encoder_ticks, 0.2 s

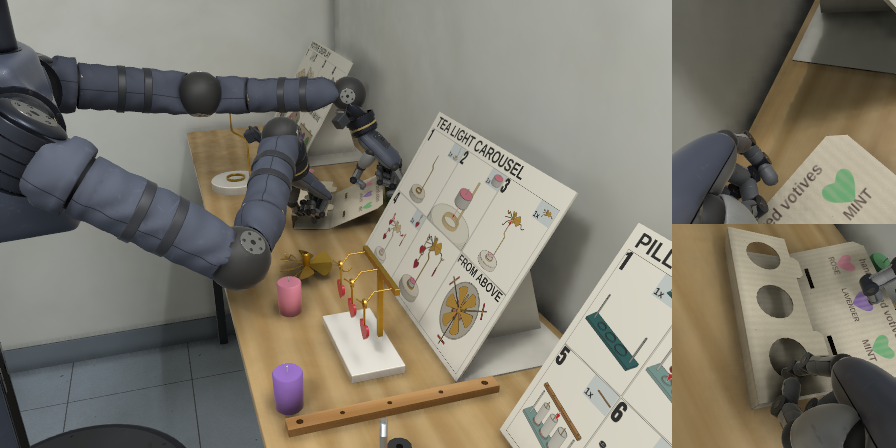R joints 53 14 -57 94 42 -87 38, 526 21 803, -24 1 -97, 89 41 -22, 0, tips 32 78 95, 29 110 121, 5 40 64, -10 38 59, -22 37 55. L joints 78 3 -69 33 73 -66 -14, 716 52 828, -16 13 -98, -75 63 21, 30, tips 16 -16 107, 16 -78 107, 6 -44 75, -10 -40 66, -22 -39 60. Torso joints 606. Base. Camera 155 -1129 1355, 34 85 -42, 93 -38 -2
2646,2209,1398,3114,2528,1056,2481,0,32,78,95,29,110,121,5,40,64,-10,38,59,-22,37,55,2936,2088,1265,2418,2875,1293,1883,30,16,-16,107,16,-78,107,6,-44,75,-10,-40,66,-22,-39,60,606,0,0,2048

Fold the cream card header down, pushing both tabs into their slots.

2647,2203,1395,3097,2534,1050,2477,0,33,77,96,29,110,122,5,41,64,-10,38,59,-22,37,55,2918,2117,1261,2473,2865,1295,1910,30,16,-16,107,16,-79,107,6,-43,75,-10,-40,66,-21,-39,60,605,0,0,2048
